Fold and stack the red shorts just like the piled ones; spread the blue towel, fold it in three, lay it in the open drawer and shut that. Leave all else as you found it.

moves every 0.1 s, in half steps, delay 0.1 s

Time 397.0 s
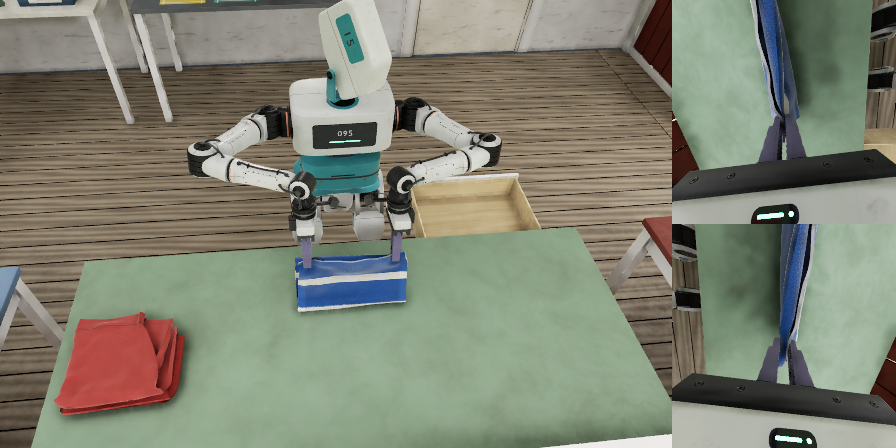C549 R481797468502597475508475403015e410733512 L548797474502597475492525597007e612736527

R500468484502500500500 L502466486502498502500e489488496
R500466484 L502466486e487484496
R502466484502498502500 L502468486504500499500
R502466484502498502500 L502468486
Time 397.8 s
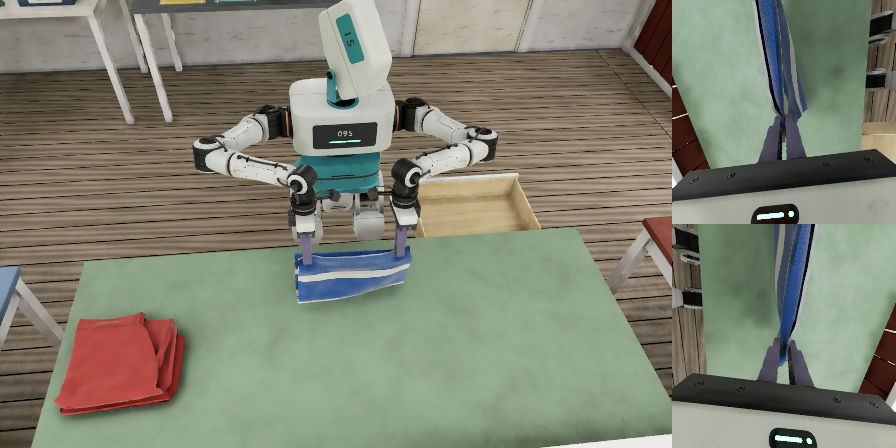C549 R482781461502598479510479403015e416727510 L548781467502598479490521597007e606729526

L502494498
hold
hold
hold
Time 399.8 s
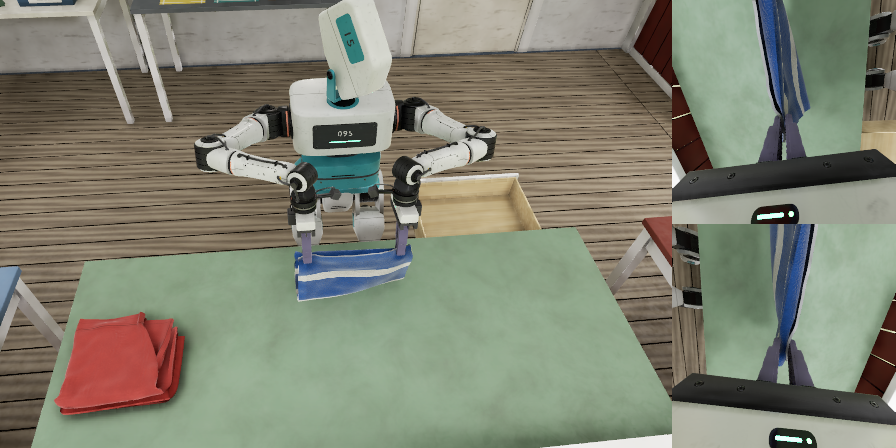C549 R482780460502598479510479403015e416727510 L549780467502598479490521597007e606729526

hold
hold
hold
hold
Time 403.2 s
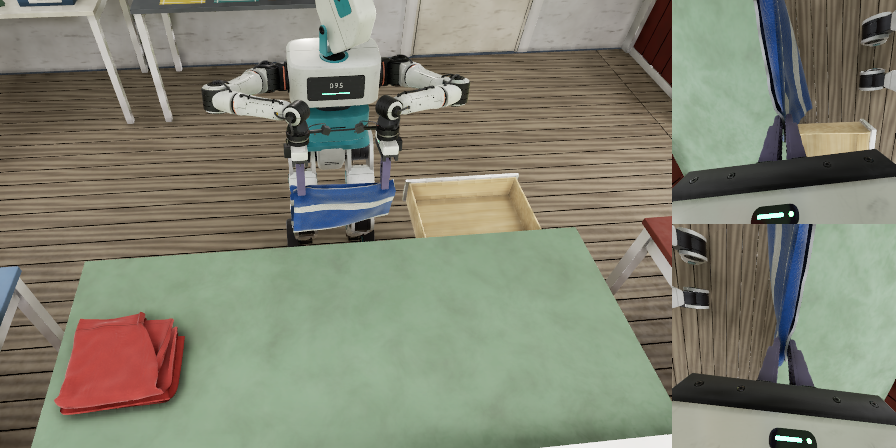C549 R475779531502598479510479403015e409727582 L541779537502598479490521597007e598729597

R500502498 B485500500
B495500501
L502502498 B500500505
B501500512
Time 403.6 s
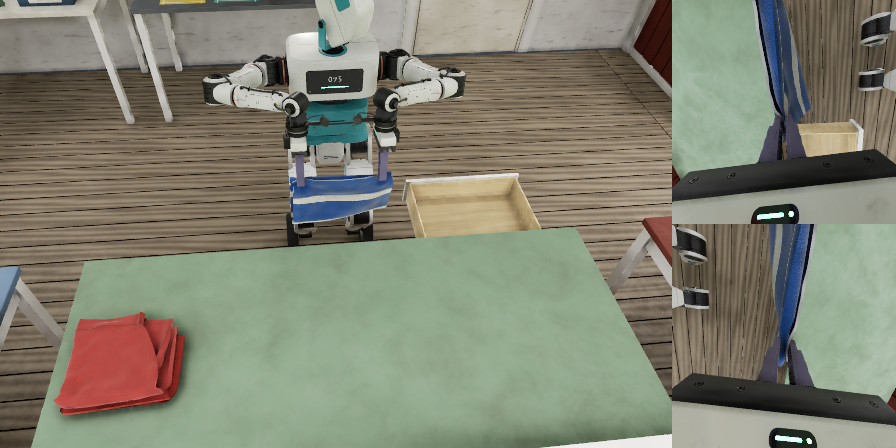C549 R475779536502598479510479403015e409727586 L541779543502598479490521597007e598729601

B500500519
B500500525
L502500502 B500500532
R502500500 B500500539
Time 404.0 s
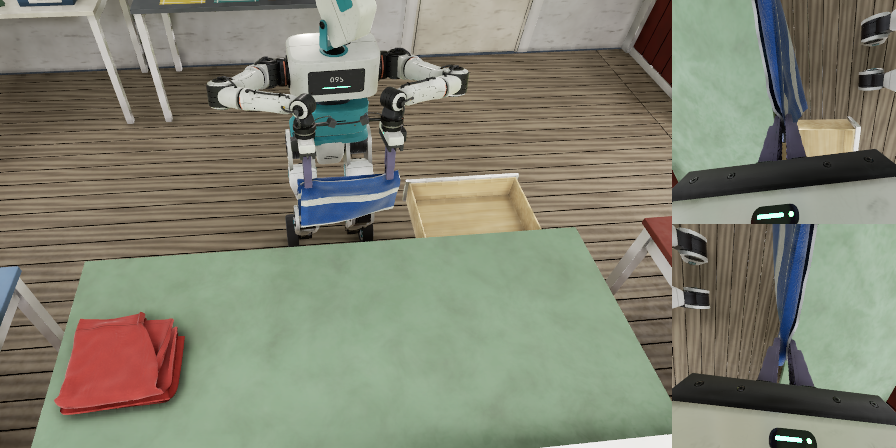C549 R484780534503598480516479403015e416727579 L549780545503598480484521596007e603729609

B499500544
B499500550
B500500555
L502500500500498500500 B500500560
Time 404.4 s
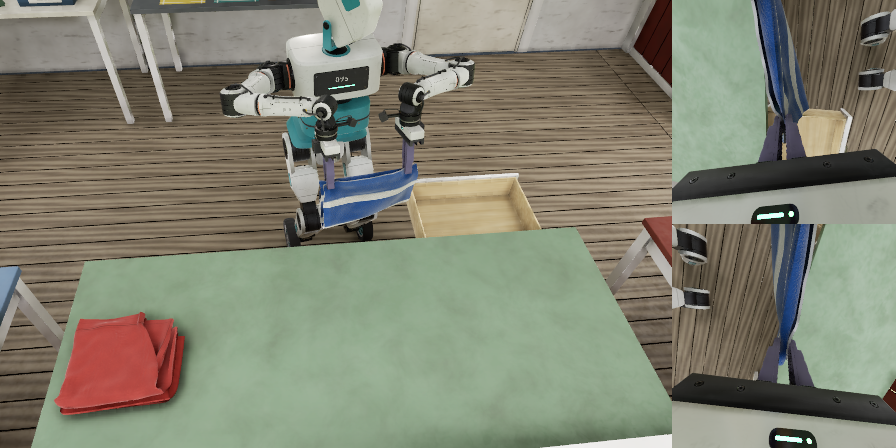C549 R504780534506598481530480407015e431727567 L567780554506598480470521593007e612729626

R502500500500498500500 B500500565
B500500569
L500498502 B500500573
B500500576
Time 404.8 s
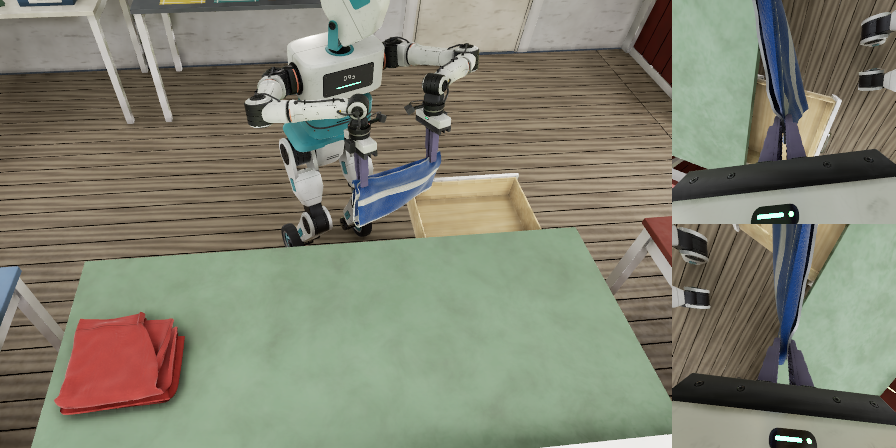C549 R532780538510598482549480415015e455727556 L590780571510598482451521585007e619729651

B500500578
L500500502 B500500580
B500500581
B500500582
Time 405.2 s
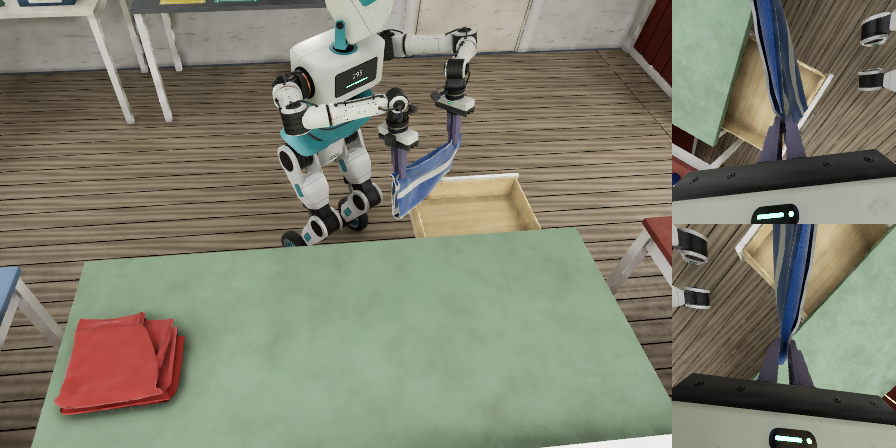C549 R560780548513598485566480427015e477727550 L609780592514598485434521573007e621729674

B500500583
B500500583
B500500581
B500500580
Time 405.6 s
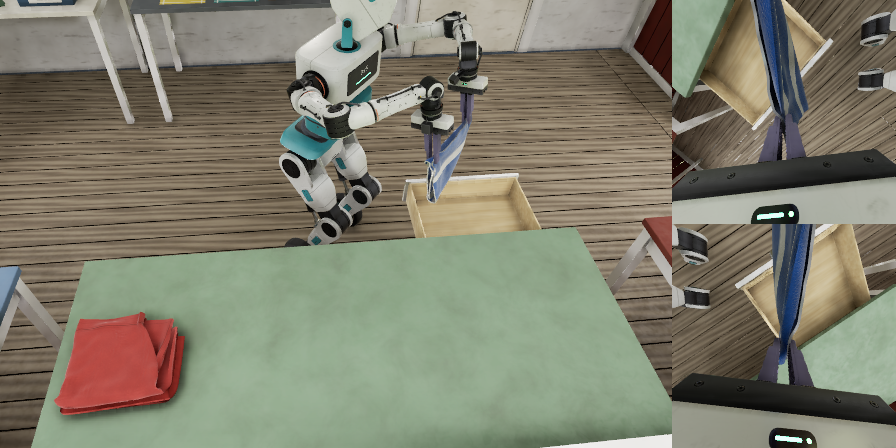C549 R592780570517598489584480449014e516727549 L627780627517598489416521551007e614729712

B500500578
B500500575
B500500572
B500500569
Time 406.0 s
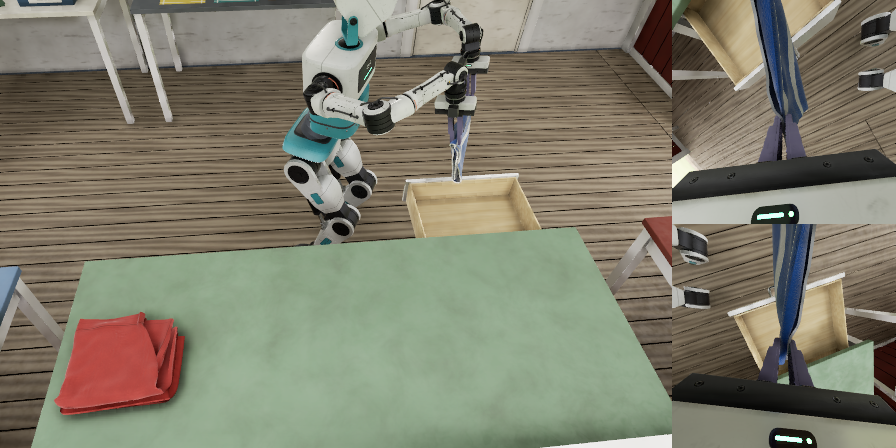C549 R613780595519598494593480470014e544727557 L634780659520598493407521530007e601729738

R500500500500500500490 B500500565
B500500560
B500500555
R500498498 B500500549
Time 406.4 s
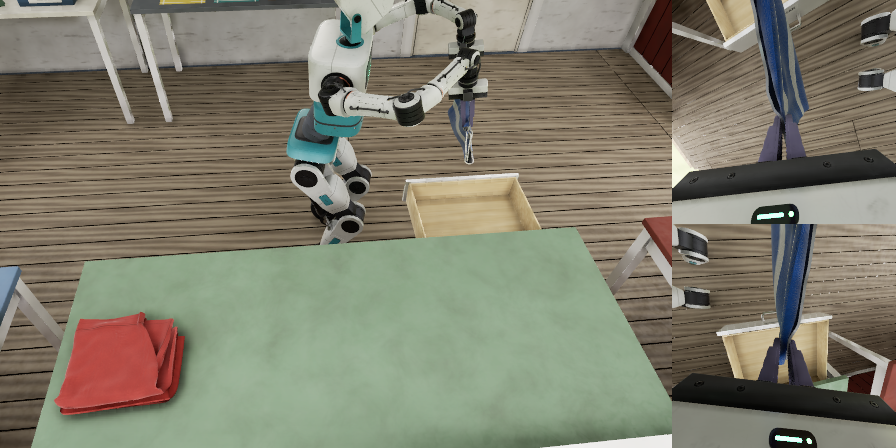C549 R626780619520598497597480489012e565727567 L634780686520598497403521511007e587729756

R500498498500500500494 B500500544
R500500498500500500494 L502500498 B500500538
R500500498500500500495 B500500532
B500500525
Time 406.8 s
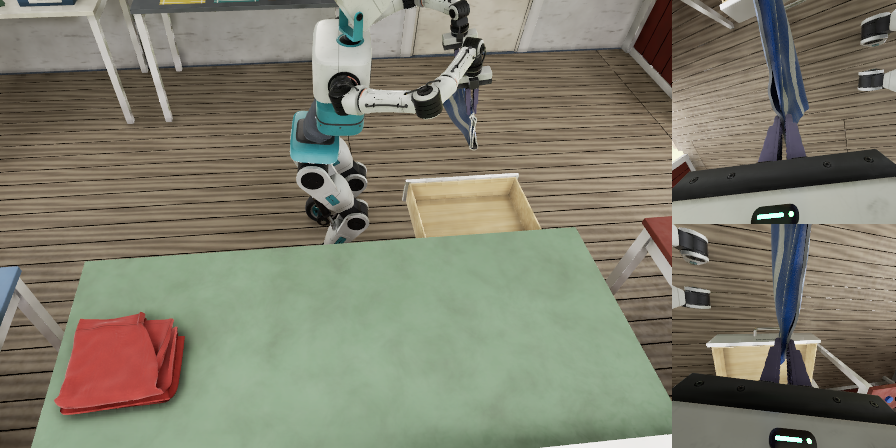C549 R632780636520598500598480501011e577727576 L631780703521598500402521498007e576729765

B500500518
R500500498 B500500511
R499500496e495492497 L500498498 B500500505
B504500501
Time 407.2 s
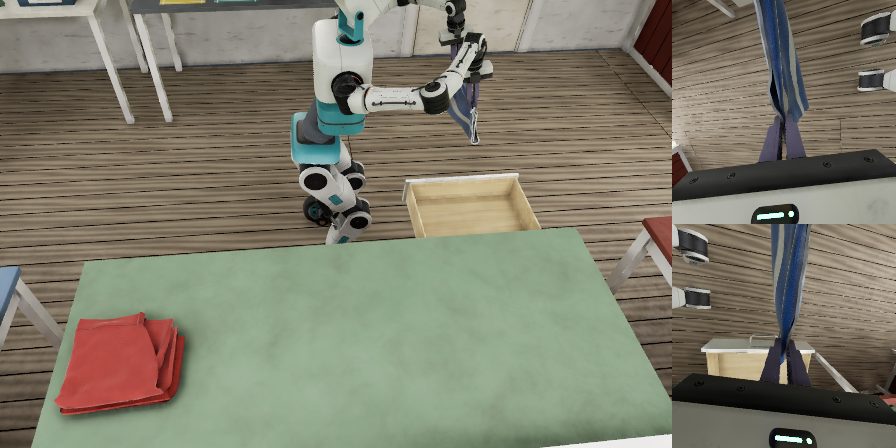C549 R633780643520598501598480506011e581727579 L629780709521598501402521494007e573729768

B511500500
B519500500
B527500500
B535500500
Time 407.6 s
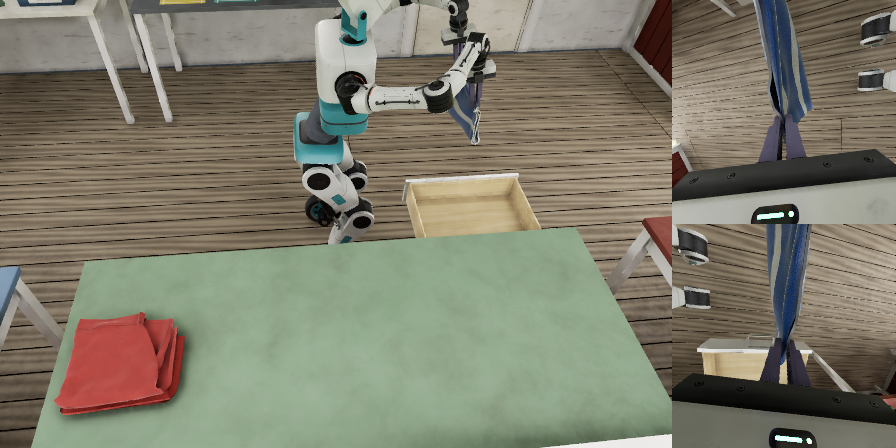C549 R639780643520598501598480506011e588726579 L635779709521598501402521493007e580729769

B542500500
B548500500
B554500500
B559500500
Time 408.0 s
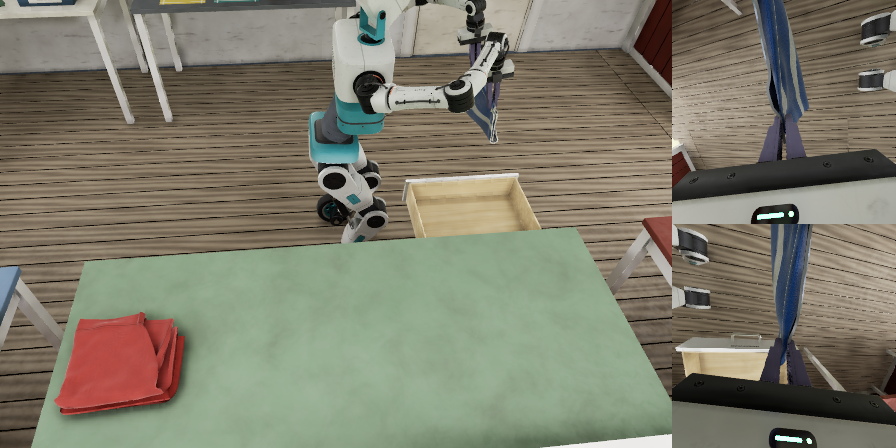C549 R658780644520598501598480506011e609726581 L654779711521598501402521493007e601729770

B562500500
B565500501
B568500501
B569500500
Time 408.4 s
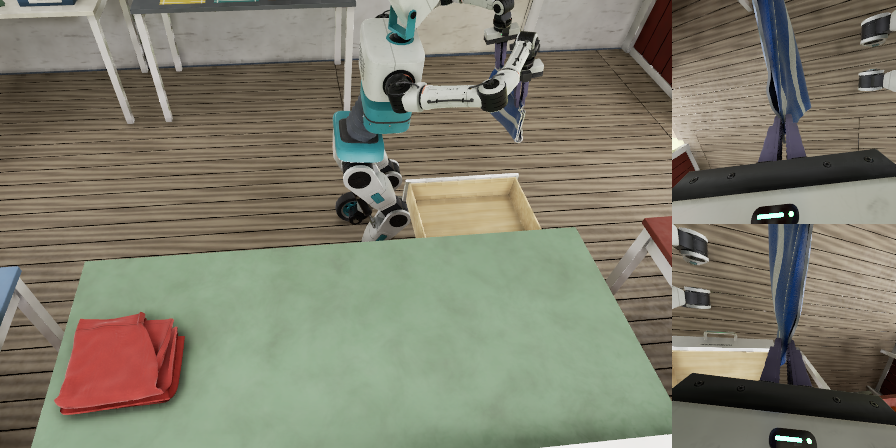C549 R687780646520598501598480506011e638726583 L682779713521598501402521493007e630729772

B569500500
B568500500
B567500500
B564500500
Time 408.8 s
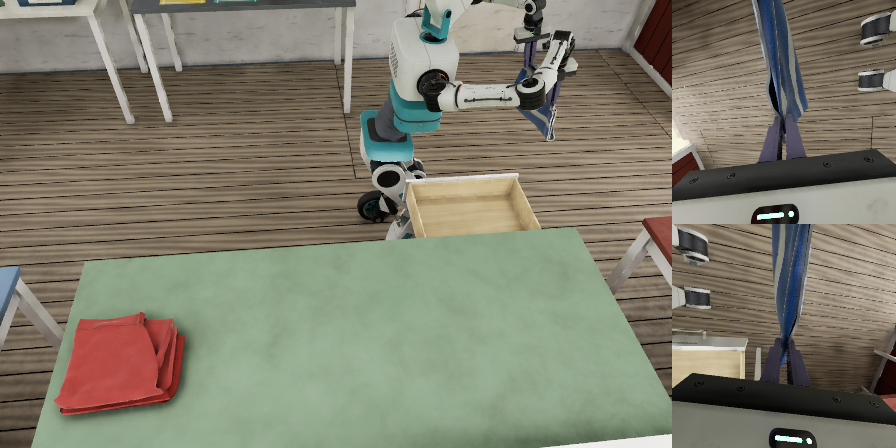C549 R717780648520598501598480506011e668726585 L713780714520598501402520493007e660729774

B560500500
B555500500
R498498500 B550500500
B545500500
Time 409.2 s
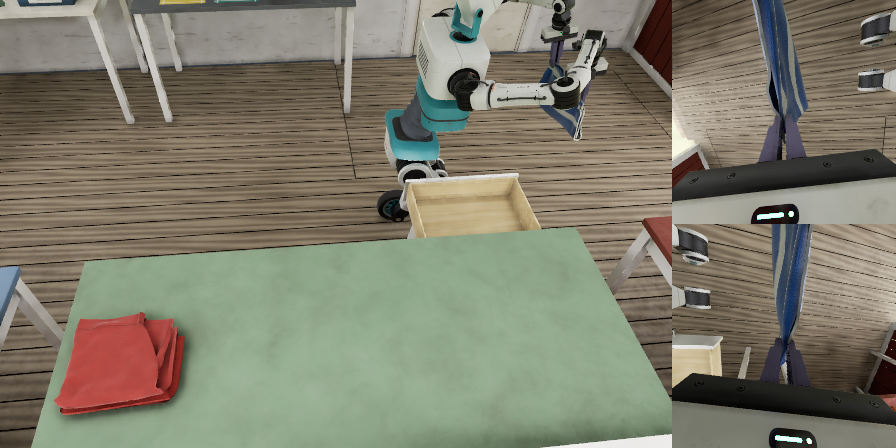C549 R743780650520598501598480506011e693726586 L739780716520598501402520493007e685729775

B538500500
B530500500
B522500500
R498498500500500498500 B514500500
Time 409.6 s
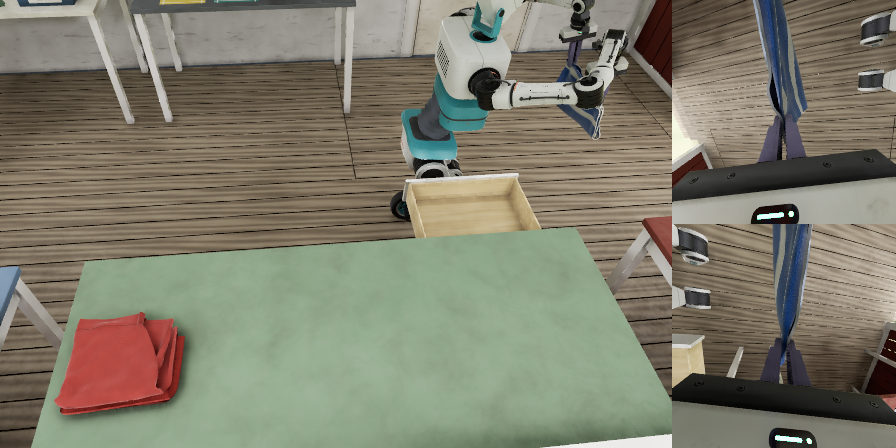C549 R759780651520598501598480506011e707726587 L755780717520598501402520493007e699729776

B507500500
R498498498 B501500498
B499500492
B500500485
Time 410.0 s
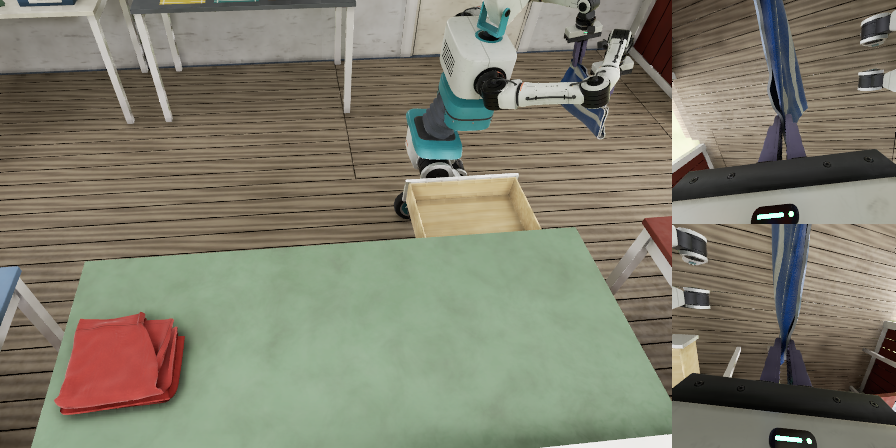C549 R761780650520598501598480505011e708726586 L758780717520598501402520494007e702729776

B501500478
B501500472
R500500498 L500500500500500500500 B500500466
L500500498 B500500459
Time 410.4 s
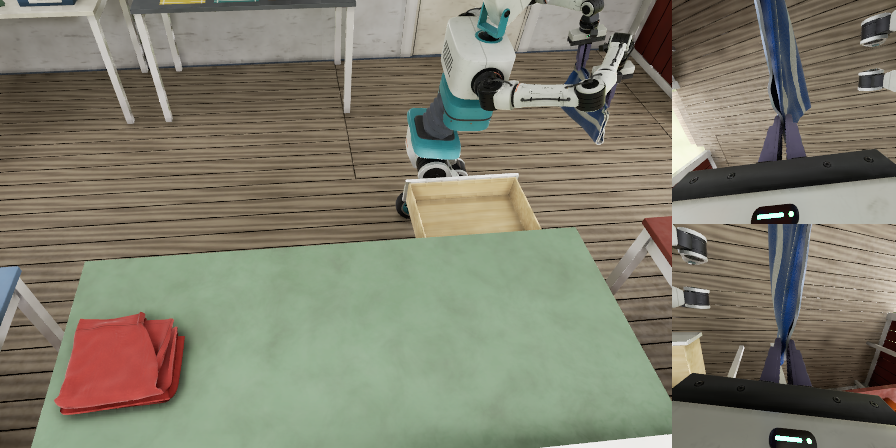C549 R760780642520598500598480500011e703726582 L760780709520598500402520500007e707729771

B500500453
R500500498 B500500448
B500500443
B500500439
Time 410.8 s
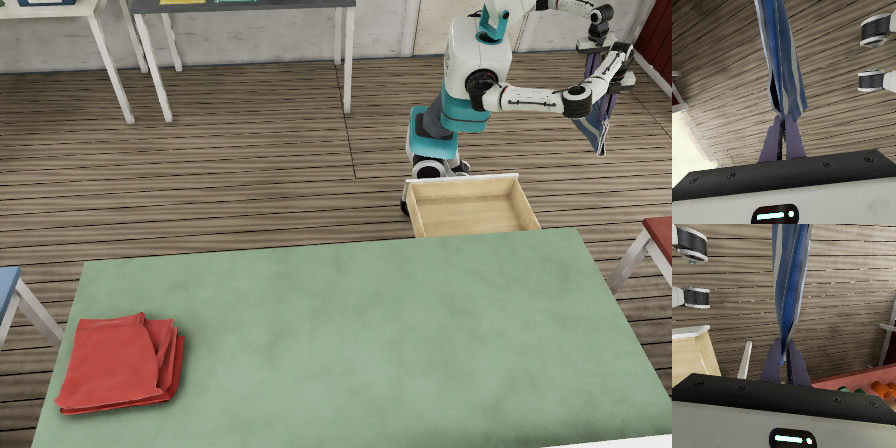C549 R752780621520598497597480484011e683726569 L763780686520598496403520515007e723729755

R498500498500502500500 B500500434
B500500430
L500498498 B500500427
B500500424
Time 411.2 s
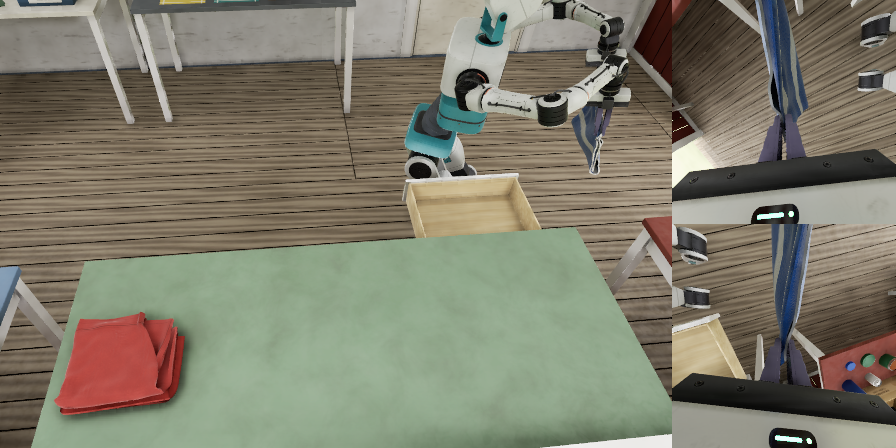C549 R736780596519598492591480464010e658726560 L761780658519598492409520535007e737729732

B500500421
B500500419
B500500418
B500500418
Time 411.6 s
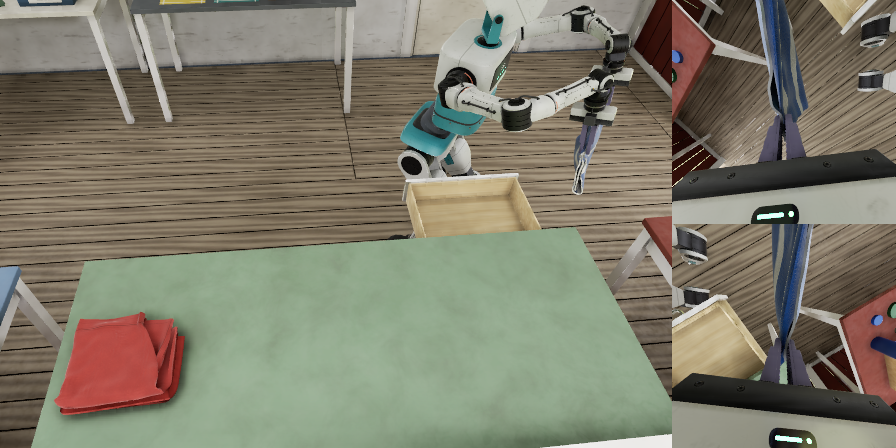C549 R713780572517598488580479443010e627726556 L752780626516598488420520556007e746729703

B500500417
B500500417
B500500418
B500500420
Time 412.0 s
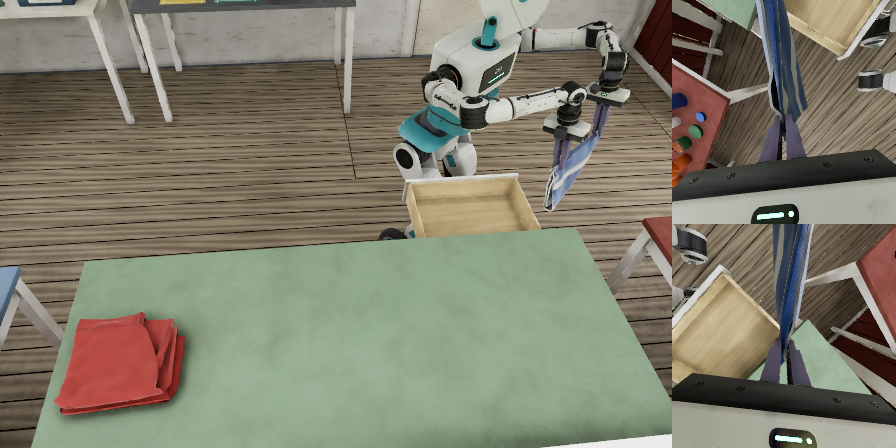C549 R686780556514598485565480427010e604726558 L737780599513598485434520573007e748729680

B500500422
B500500424
B500500427
B500500431
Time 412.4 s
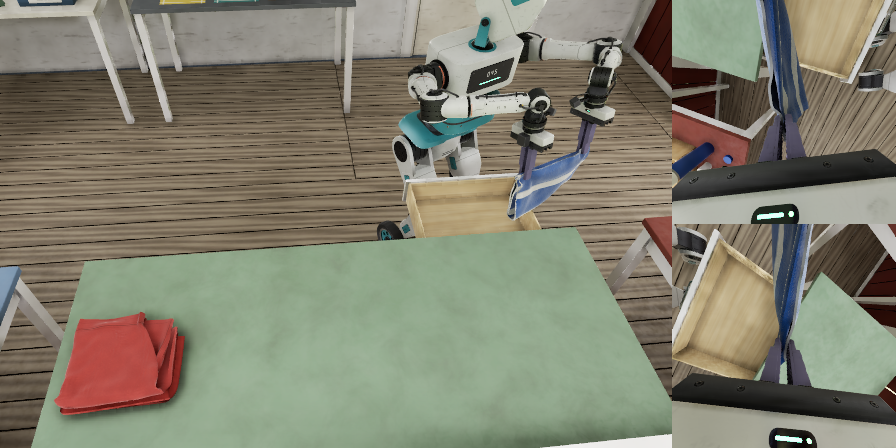C549 R655780545509598482545480413010e575726567 L714780575509598482454520586007e745729651

L500500502 B500500435
B500500439
B500500444
B500500449
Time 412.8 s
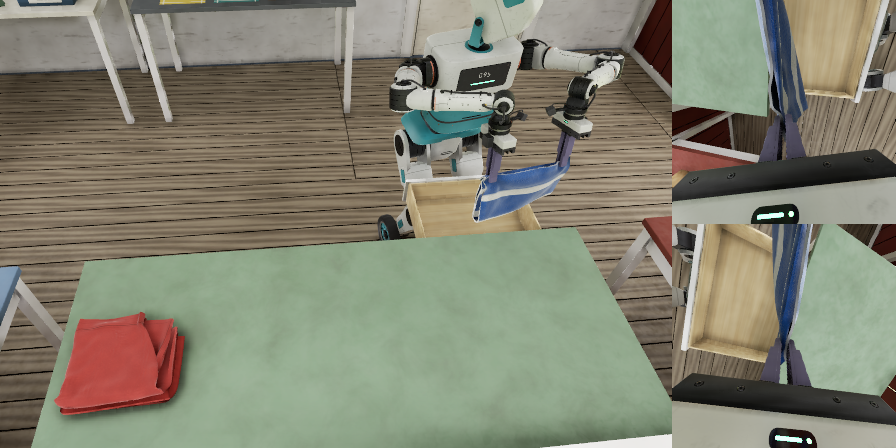C549 R624780542505598480525480405010e549726583 L688780558505598480475520595007e734729623

L502500500 B500500454
B500500460
R502498500 B500500467
L502500502 B500500473
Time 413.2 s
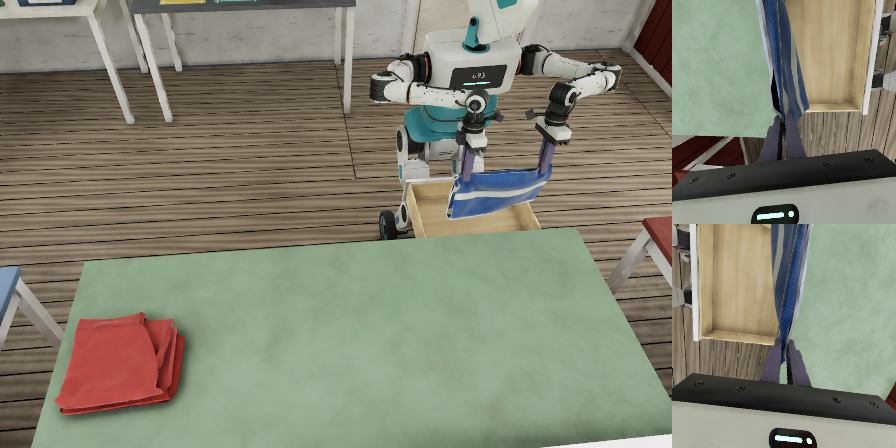C549 R605780544502598480511480403010e537726594 L671780551502598480488520597007e726729610

B500500479
R500500500 B500500486
R502500500 L502500500 B500500493
hold
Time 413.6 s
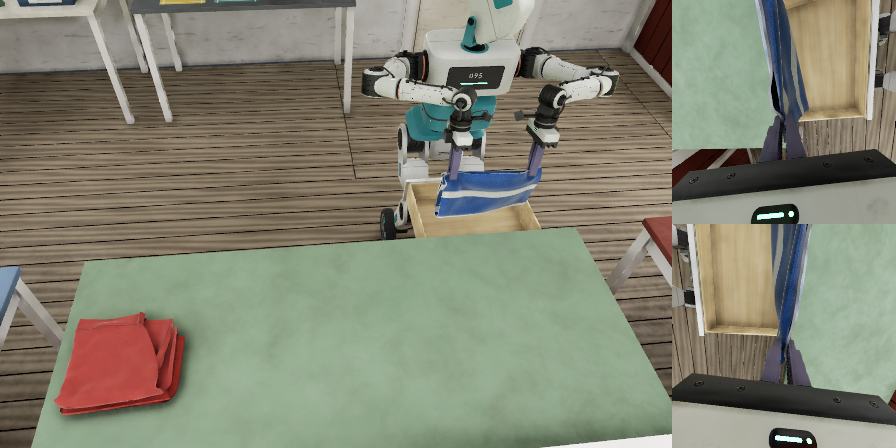C549 R597780545501598480506480402010e534726598 L664780549501598480493521598007e723729605

hold
hold
hold
hold
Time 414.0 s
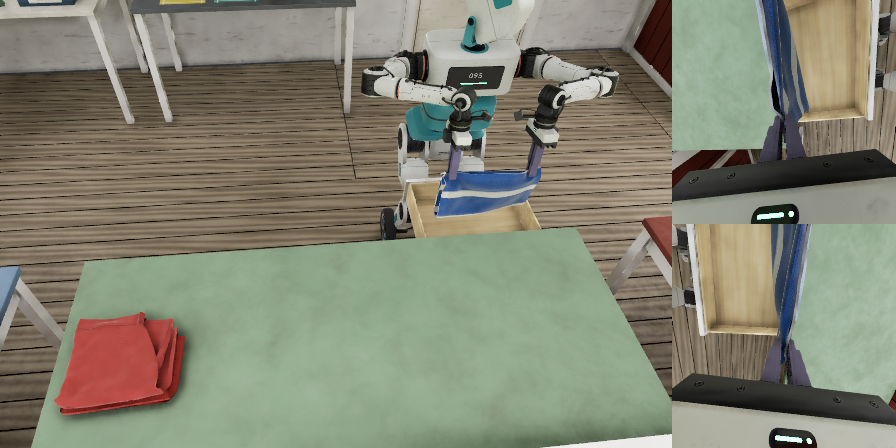C549 R598780545501598480506480402010e534726598 L664780549501598480493521598007e723729605

hold
hold
hold
hold
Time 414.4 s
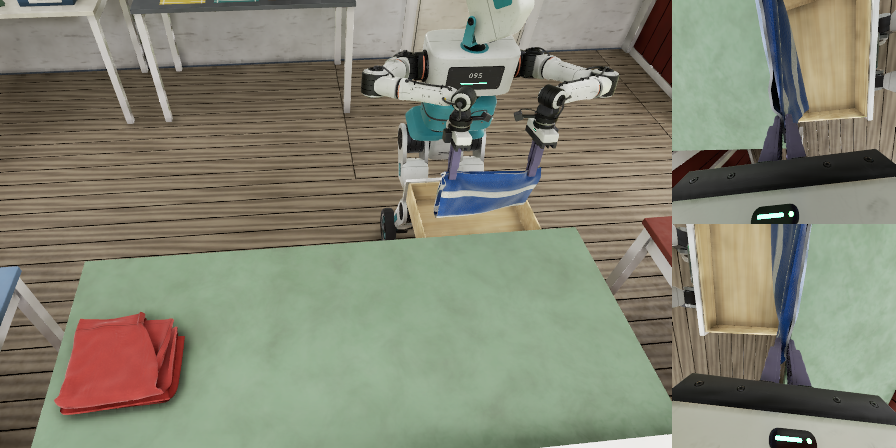C549 R598780545501598480506480402010e534726598 L664780549501598480493521598007e723729605

R506514499 L506512499
R510526497502500500500 L510526499502500500500
R512532496502498500500 L512534498502498500500
R512532496502498500500 L512532498502498500500
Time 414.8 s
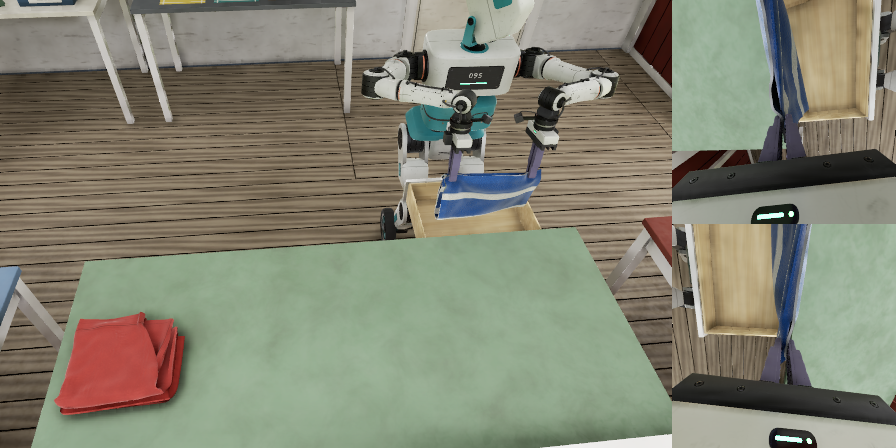C549 R599783545501598480506480402010e535728597 L665783549501598480493520598007e725731605

R512530498 L510530499
R510530497502498500500 L512530498502500500500
R510532497 L512530498502498500500
R512530496 L512530498
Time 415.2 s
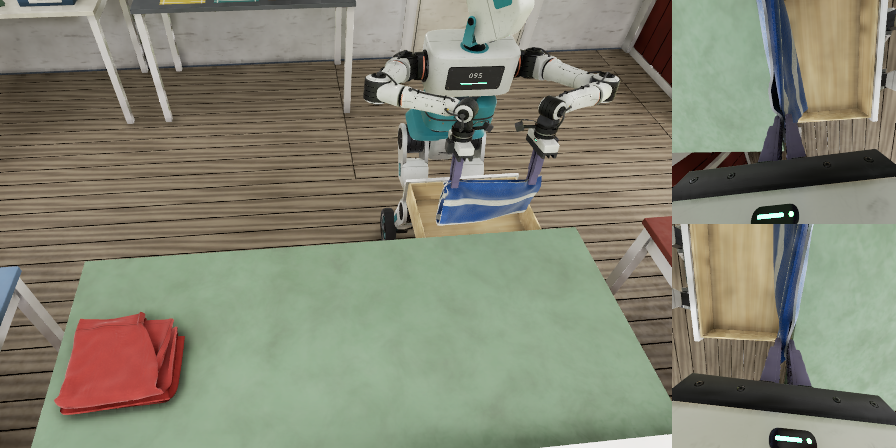C549 R602790544501598482508482402010e537731595 L668790548501598481492519598007e727735606

R512530498502498500500 L512532500502498500500
R512530496 L512530498
R507528493 L507530495502500500500
R503528491502500500500e509506495 L503528491
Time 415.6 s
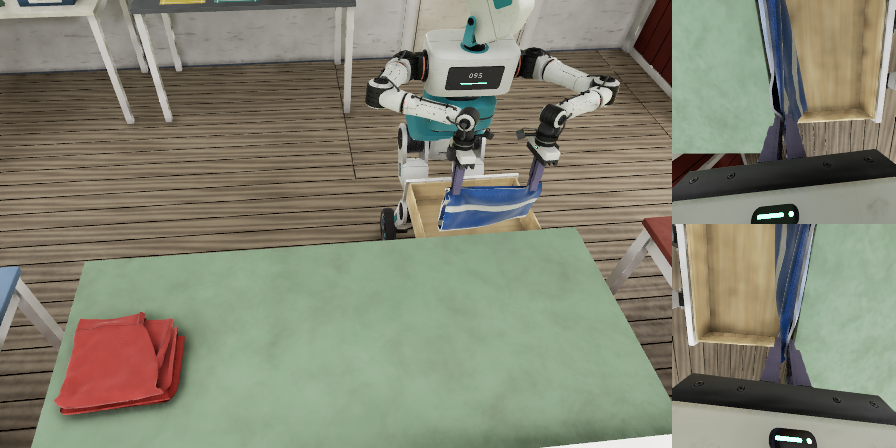C549 R604797543502598483510482402010e539734593 L670797548502598483490518598007e728739606

R501528492 L500528488502500500500
R501528490 L500528488e493506495
R499528490502500500500 L501528490
R499528492 L502526490502502500500
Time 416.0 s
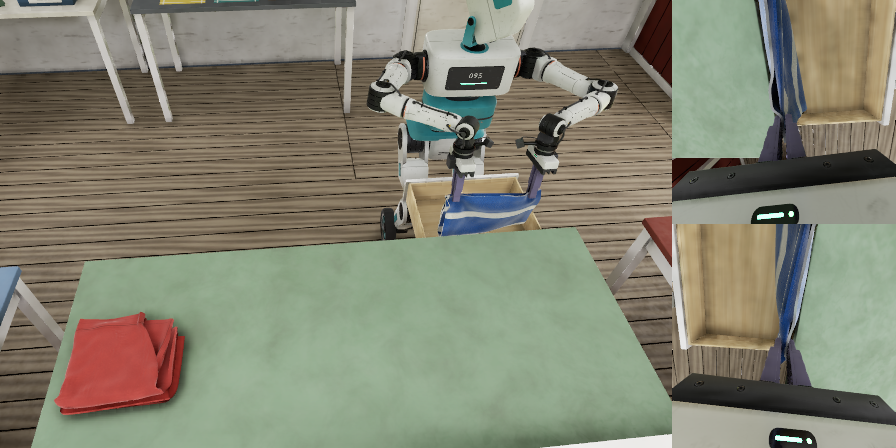C549 R604804541502599484510483402010e540737592 L670804545502599484490516598007e727741605

R501526492502502502500 L502528490
R501528490502502502500 L500528488
R501528490 L502526488
R501528490502500500500 L502526490502500500500
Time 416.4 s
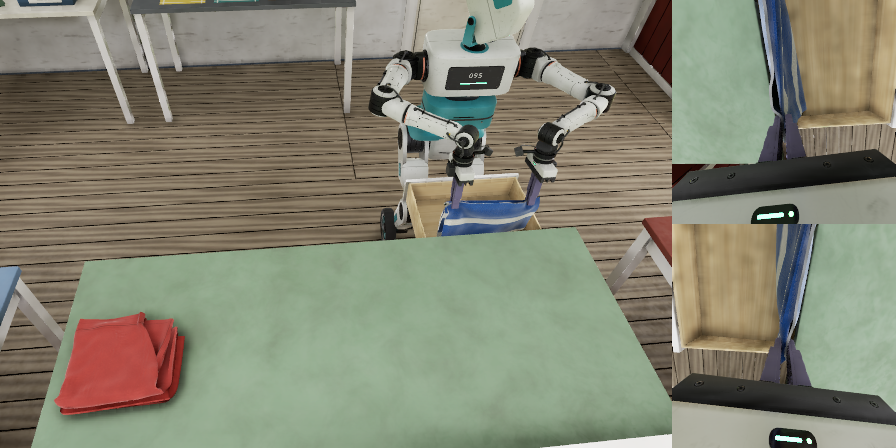C549 R605810539501599485509485402010e542740591 L671810543501599485491515598007e725744603

R501528492 L501528490
R501524492 L501526490502500500500
R499514494 L501516494
R500504498
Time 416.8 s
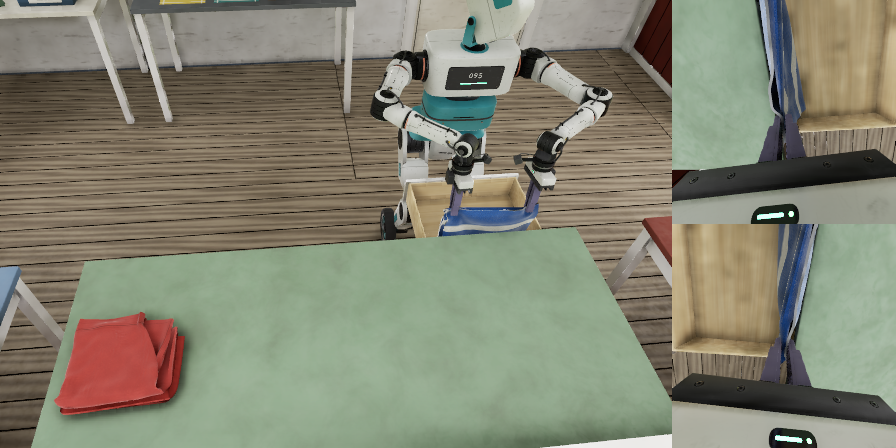C549 R605815537501599486510486401010e543743590 L671815541502599486490514599007e724747602

hold
hold
hold
R500500500502500500500
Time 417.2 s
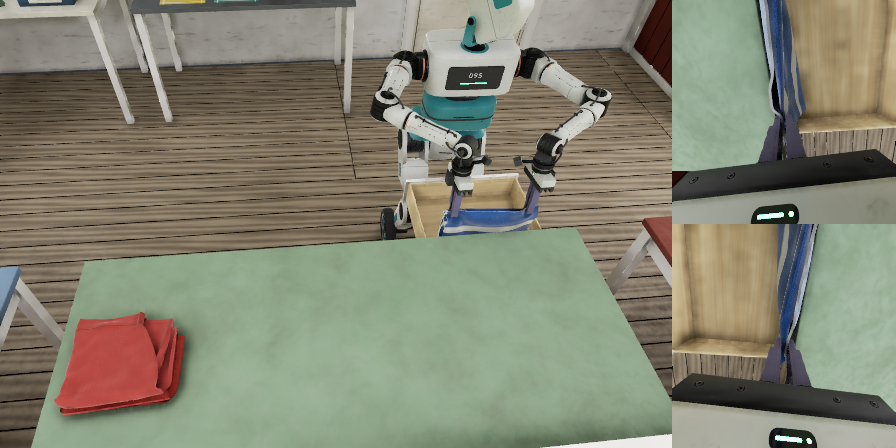C549 R605816537501599486510486402010e543743590 L671816540502599486490514599007e724747602

R500498502 L500498502
hold
hold
hold
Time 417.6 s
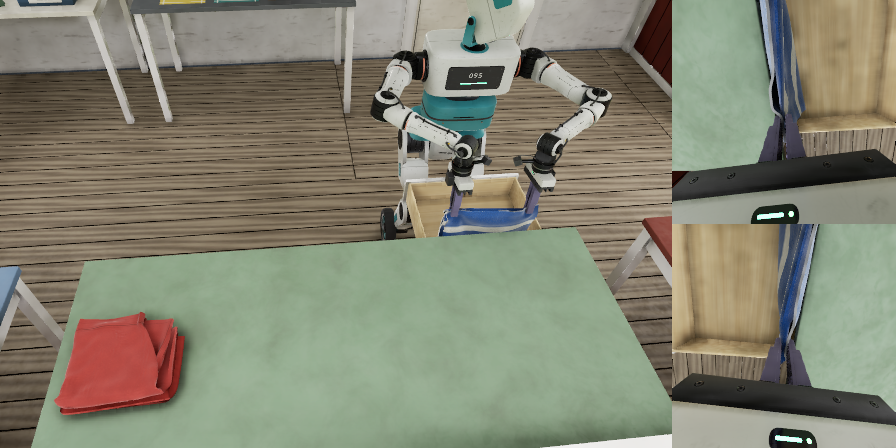C549 R605815537502599486510486401010e543743590 L671815541502599486490514599007e724747602

hold
hold
hold
hold
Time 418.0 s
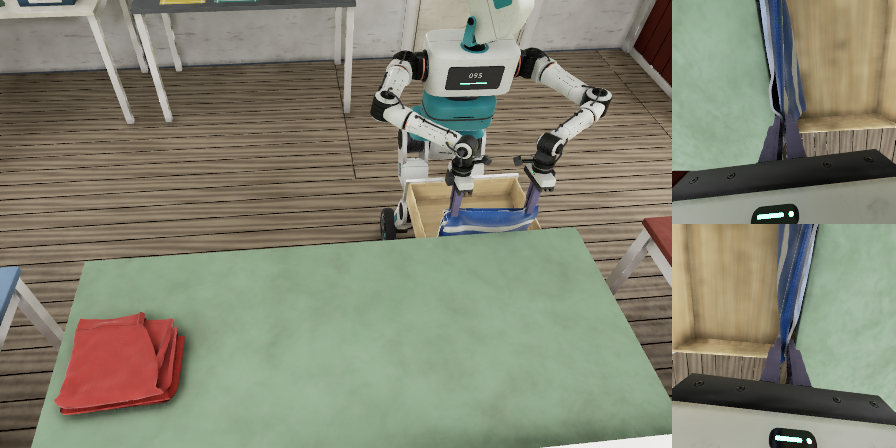C549 R605815537502599486510486401010e543743590 L671815541502599486490514599007e724747602

hold
R500504500500500500500 L500506498500500500500
R500510498498500500500 L501510496498500500500
R499512496498500500500 L501512494
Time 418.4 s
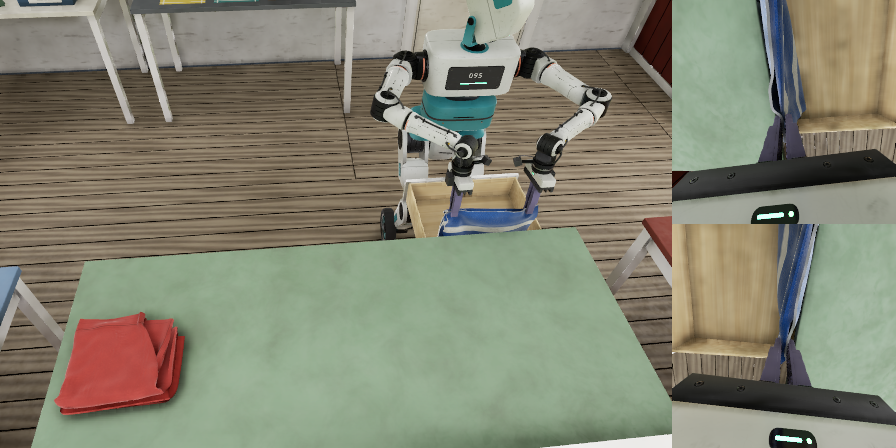C549 R605816537502599486510486402010e543743590 L671816540501599486490514598007e724747602

R500512498498500500500 L501512494498500500500
R500512498496500501500 L501512494496500499500
R498512498 L501512494
R499514504498500498500 L500512502498500500500
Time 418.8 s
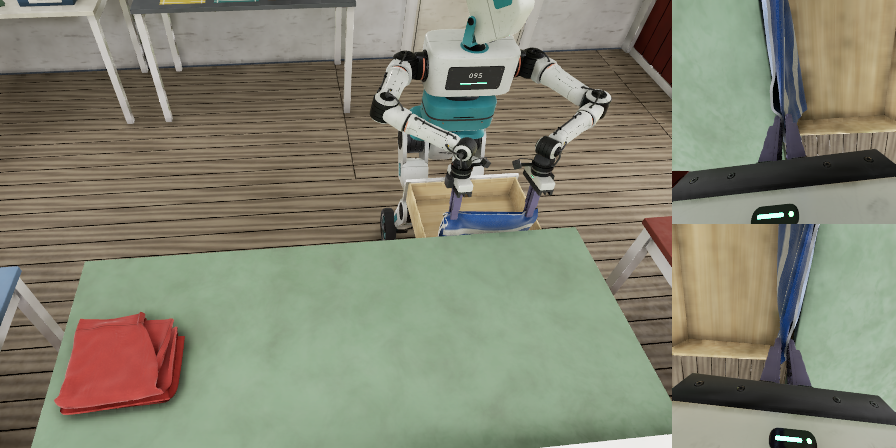C549 R605819536501599483510483402010e543744590 L671819539502599483490517598007e724748602

R498514510496500499500 L500514512496500501500
R498514514494500501500 L498514516494500499500
R498512516496500501500 L498512516
R498510516496500499500e487494506 L499510520496500499500e513494506
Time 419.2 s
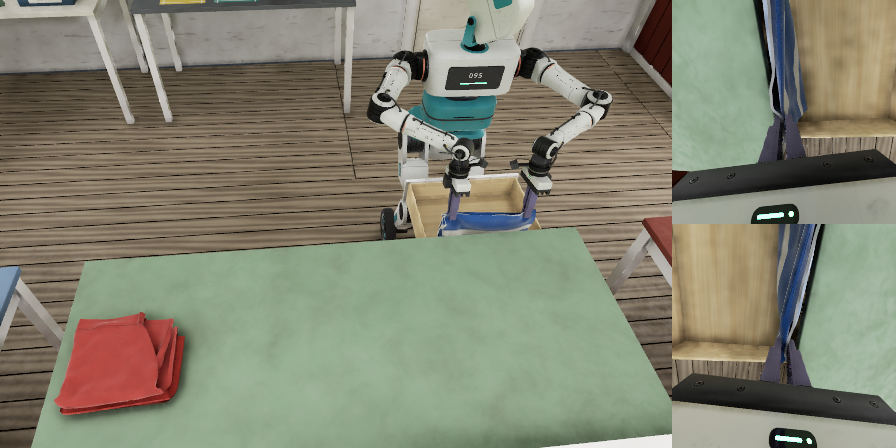C549 R605822539502598480510480403010e540746591 L671822542502598480490520597007e727750604

R497506521496500499500 L500508524
R497502523496500499500 L498504527496500501500
R497504523496502501500 L498504527496500501500
R497506523496502501500 L498506527496502499500
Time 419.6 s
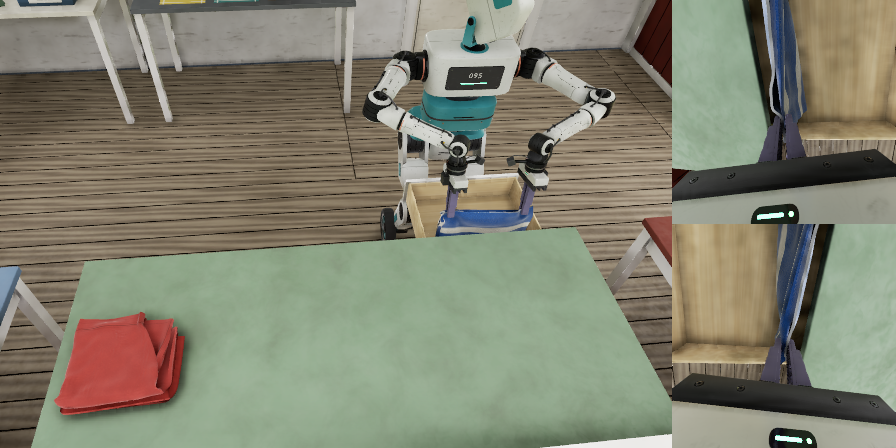C549 R604823543503597477510477403010e537745592 L670824547502597477490523597007e729749605

R498506525494500501500 L500506526496502499500
R498506525496500499500 L498506527496500499500
R498506525496500499500 L498506527496500499500
R498508525496500499500 L498508527496500499500
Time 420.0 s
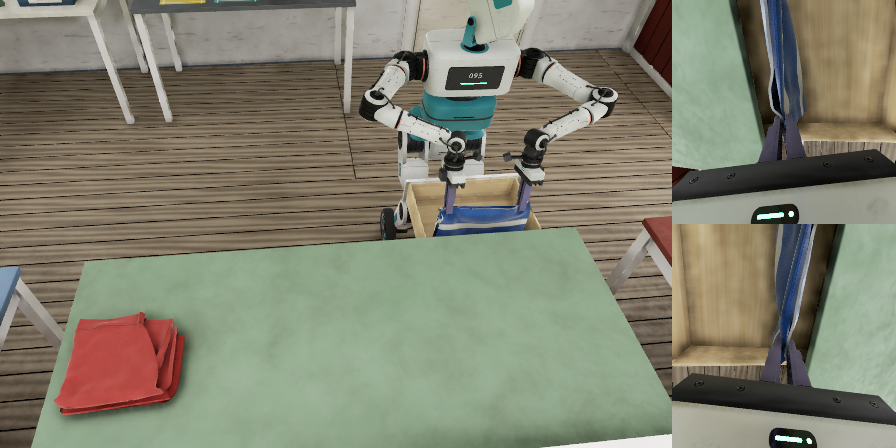C549 R604825549503596473510473404010e533745594 L670825553503596473490527596007e733750608

R498508525496500499500 L498508529496500501500
R498508525494500501500 L498508529496500501500
R497508523494500501500 L498508527496500499500
R498504514 L498506516
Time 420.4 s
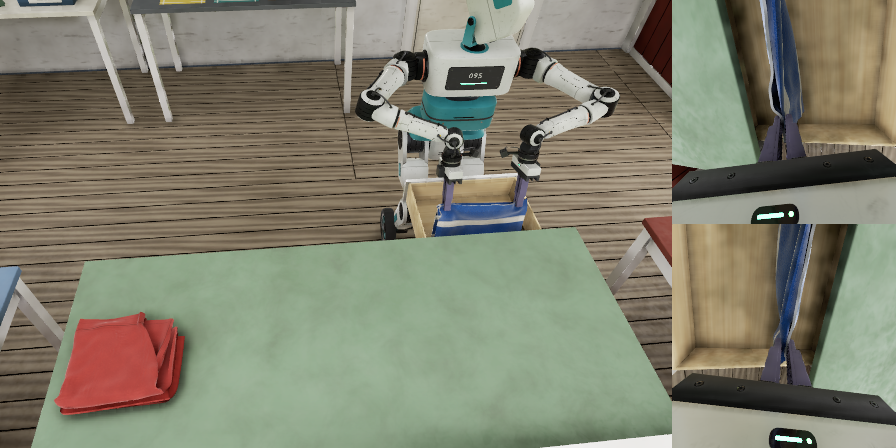C549 R603827555503595470510469405010e531746595 L669827559503595470490530595007e735751610

hold
hold
hold
hold
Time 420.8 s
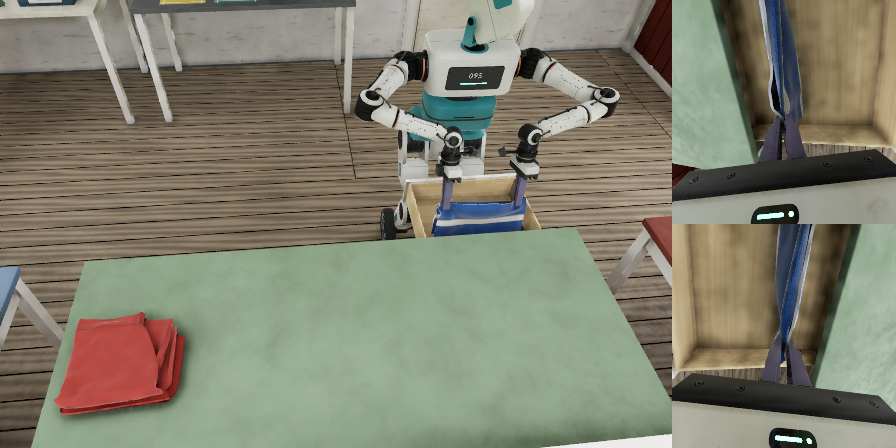C549 R603827555503595470510470405010e530746595 L669827560503595470490530595007e735751610

hold
L500498500498500500500
hold
hold
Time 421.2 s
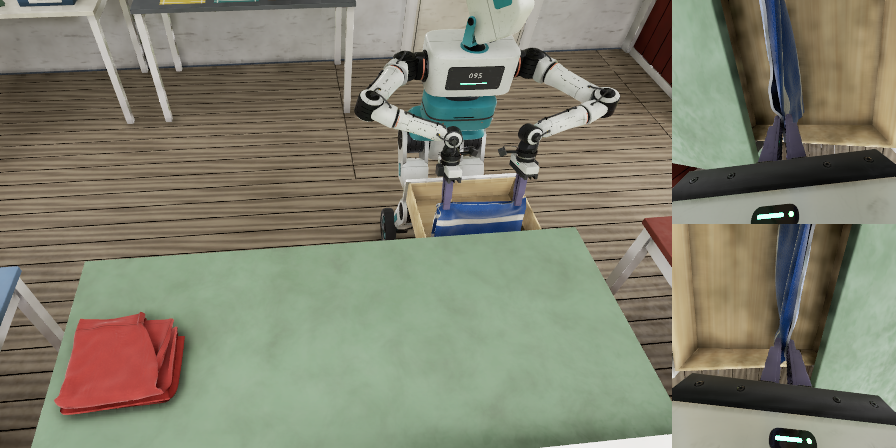C549 R603827555503595470510470405010e530746595 L669827560503595469490531595007e736751610

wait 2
R499504510498500500500 L499504510
R497508521496500501500 L499508522498500498500
R498510525 L498510527
R498510525498500498500 L498508527496500499500
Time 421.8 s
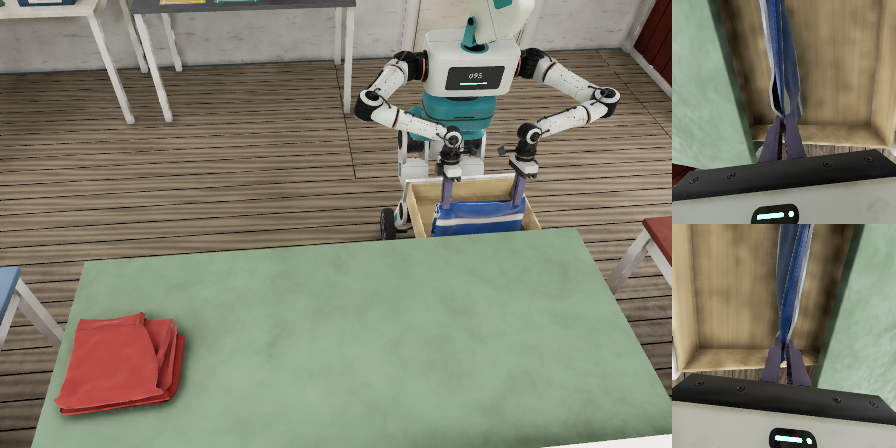C549 R603828558503595468510468406010e530747596 L669828563503595469491531594007e736752610

R498510525e491498505 L500508526
R498510525498500500500 L500510526e505498503
R497512523 L500512524
R497516523 L497514523
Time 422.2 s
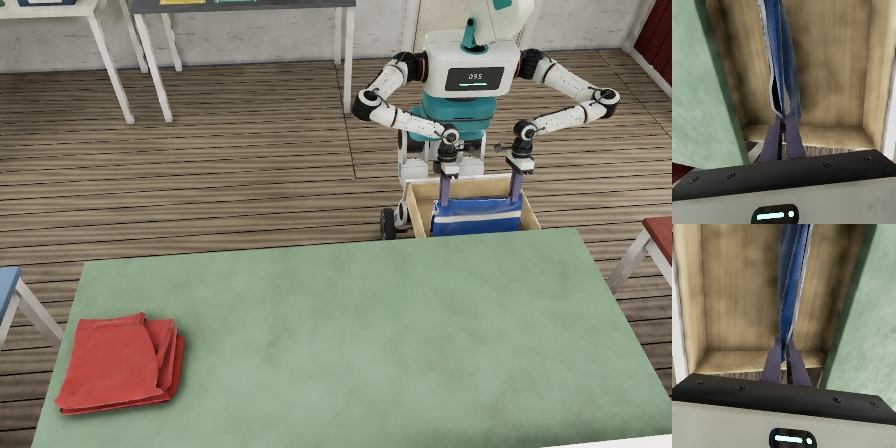C549 R602830563503594467510467406010e529747596 L669830569503594467490533594007e737752611

R497518521 L498520525
R497518521 L499518522
R497518523 L499518522
R497518521 L497518523
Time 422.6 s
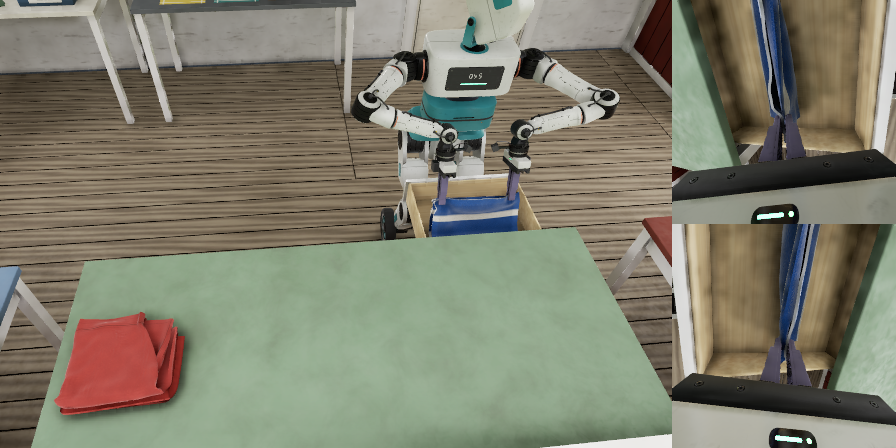C549 R602835568503594467510467406010e528749597 L668834574503594467490533594007e738755612

R499520518 L499520520
R499522518 L499524520
R499522518 L499524518
R498522516 L497522519
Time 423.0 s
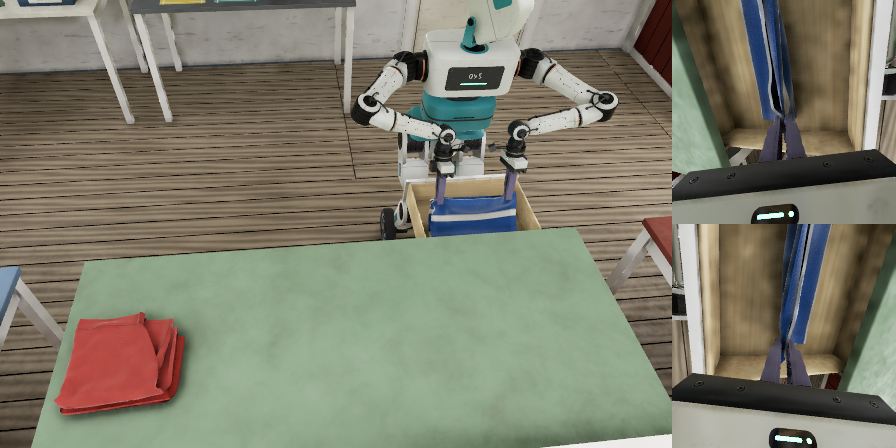C549 R601839572503594467510467406010e528752597 L668839579504594467490533594007e737758612

R498524516 L499522518
R498524516 L499524518
R498522514 L498524516
R498522512 L500522512
